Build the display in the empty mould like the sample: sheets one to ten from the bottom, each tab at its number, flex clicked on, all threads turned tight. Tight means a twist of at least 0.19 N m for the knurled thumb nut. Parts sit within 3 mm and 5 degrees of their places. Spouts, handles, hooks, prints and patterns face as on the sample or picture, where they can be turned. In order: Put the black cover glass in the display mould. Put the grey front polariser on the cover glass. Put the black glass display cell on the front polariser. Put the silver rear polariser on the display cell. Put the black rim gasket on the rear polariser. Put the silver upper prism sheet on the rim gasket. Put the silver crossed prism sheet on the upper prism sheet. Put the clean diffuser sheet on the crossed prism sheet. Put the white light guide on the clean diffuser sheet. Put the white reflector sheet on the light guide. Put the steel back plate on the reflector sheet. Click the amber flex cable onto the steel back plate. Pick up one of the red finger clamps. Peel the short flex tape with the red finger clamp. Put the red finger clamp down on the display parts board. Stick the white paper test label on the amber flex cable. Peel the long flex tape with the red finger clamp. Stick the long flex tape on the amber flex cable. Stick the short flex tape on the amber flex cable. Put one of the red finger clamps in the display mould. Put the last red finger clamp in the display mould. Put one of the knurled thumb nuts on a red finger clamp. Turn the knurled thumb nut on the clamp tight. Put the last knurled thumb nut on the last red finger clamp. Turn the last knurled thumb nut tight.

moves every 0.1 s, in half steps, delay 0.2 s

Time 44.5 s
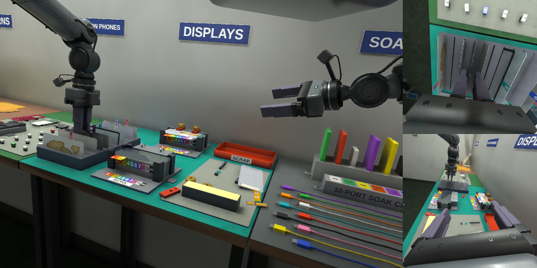C515 R542517412420526554543462582094e659463347 L407559446497600493539507592011e392461386

hold
hold
L500464502502500500500
L500428500506500499500
L498412490515500494500e470444443
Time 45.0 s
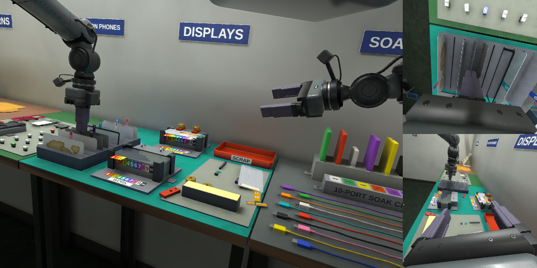C515 R542517412420526554543462582094e659463347 L407559446497600493539507592000e392461386

L499412478526500488500
L501418471534500486500
L507430469536500485500
L524456472535500483500
